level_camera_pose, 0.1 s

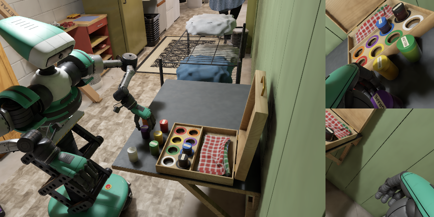R -307 636 562, 14 99 -2, 97 -14 -19, 35, tips 15 22 124, 21 71 125, 4 72 125, -13 72 122, -27 73 109. L -151 780 1012, 3 100 0, -96 3 29, 40, tips 15 -13 125, 21 -67 126, 4 -68 125, -12 -67 121, -28 -72 109. Base. Camera 837, -4 55 84, 100 8 0
R423659391514599498597486481035t500500500i500500500m500500500r500500500l500500500 L462695503503600500404503529040t500500500i500500500m500500500r500500500l500500500 B500500500

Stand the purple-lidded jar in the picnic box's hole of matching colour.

Rr500499500 L462695503503600500404503529023t501486498i500504499m500505499r500506500l500509500
